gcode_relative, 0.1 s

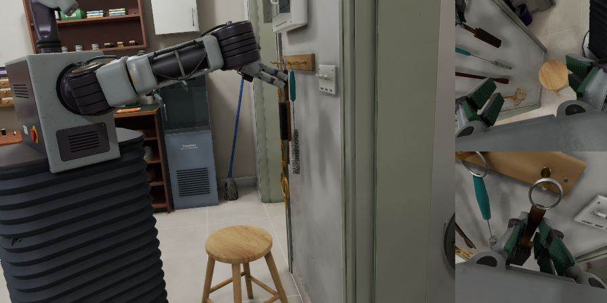R 719 -222 1117, 71 -51 -48, -58 -81 1, 21. L 527 207 1079, 12 -74 -66, -90 20 -39, 112. Camera -259 -1145 1210, 59 77 -25, 77 -63 -9

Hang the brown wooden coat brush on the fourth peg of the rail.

T1 G91 G1 X2.1 Y-1.4 Z-0.6 A0.0 B0.0 C0.0 S1.2
